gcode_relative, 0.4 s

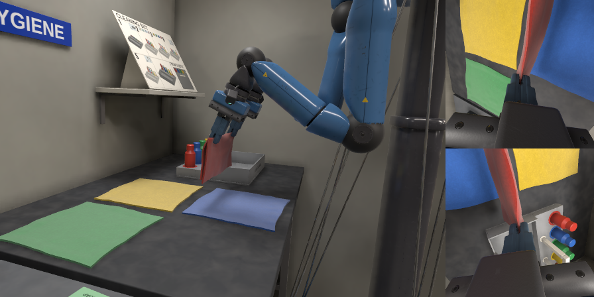R 418 21 202, 40 0 -92, 92 0 40, 4. L 416 204 203, 40 0 -92, -92 0 -40, 4. Base. Camera 149 981 312, 29 -94 -17, -95 -31 4

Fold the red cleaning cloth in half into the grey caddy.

T1 G91 G1 X10.4 Y-58.8 Z0.5 A0.0 B0.0 C0.0 S0.0
T2 G91 G1 X9.3 Y-58.8 Z0.2 A0.0 B0.0 C0.0 S0.0
